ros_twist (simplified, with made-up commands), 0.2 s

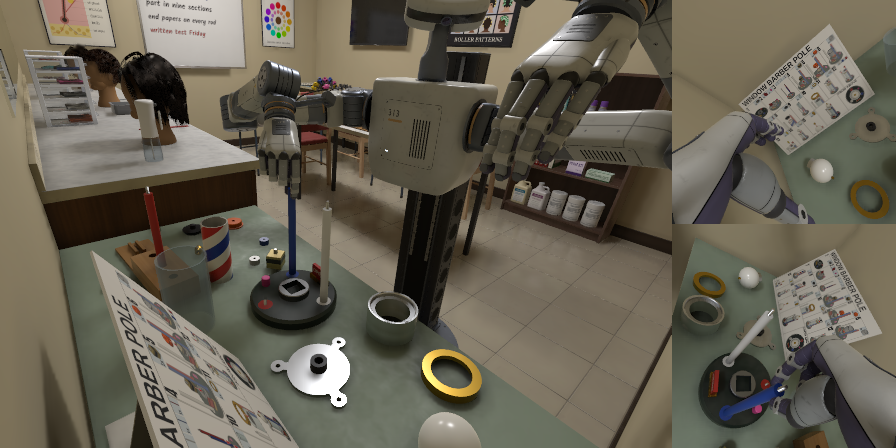R 497 -46 224, 2 2 -100, 64 77 3, 2, tips 14 34 125, 24 57 126, 7 45 69, -10 41 61, -22 41 55. L 521 360 383, 0 0 -100, -98 20 0, 96, tips 15 12 123, 21 -106 124, 4 -106 125, -13 -107 122, -28 -104 102. Base. Camera 932 446 470, -69 -58 -44, -66 75 5

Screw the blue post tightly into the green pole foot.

right_twist: {linear: {x: 0.000, y: 0.000, z: 0.000}, angular: {x: 0.00, y: 0.00, z: 0.00}}
right_gripper: {position: 0.000}
right_thumb: {thumb_x: -0.002, thumb_y: 0.006, thumb_z: -0.005}
right_index: {index_x: 0.000, index_y: 0.000, index_z: 0.000}
right_middle: {middle_x: 0.000, middle_y: 0.000, middle_z: 0.000}
right_ring: {ring_x: 0.000, ring_y: 0.000, ring_z: 0.000}
right_little: {little_x: 0.000, little_y: 0.000, little_z: 0.000}
left_twist: {linear: {x: 0.000, y: 0.000, z: 0.000}, angular: {x: 0.00, y: 0.00, z: 0.00}}
left_gripper: {position: 0.096}
left_thumb: {thumb_x: 0.000, thumb_y: 0.000, thumb_z: 0.000}
left_index: {index_x: 0.000, index_y: 0.000, index_z: 0.000}
left_middle: {middle_x: 0.000, middle_y: 0.000, middle_z: 0.000}
left_ring: {ring_x: 0.000, ring_y: 0.000, ring_z: 0.000}
left_little: {little_x: 0.000, little_y: 0.000, little_z: 0.000}
cmd_vel: {linear: {x: 0.000, y: 0.000}, angular: {z: 0.00}}
